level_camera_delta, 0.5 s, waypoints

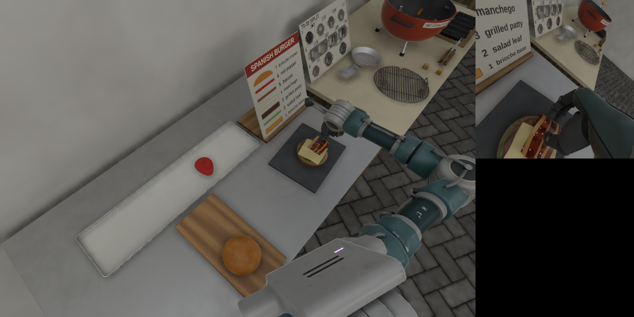R 342 798 644, -13 99 -6, 59 12 80, 23, tips 15 27 124, 23 65 126, 6 66 125, -10 40 66, -21 39 59. Base. Camera 878, 3 83 56, 100 -4 0

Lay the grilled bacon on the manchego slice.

R508518508493500506499t500500500i500500500m500500500r500500500l500500500 B500500500
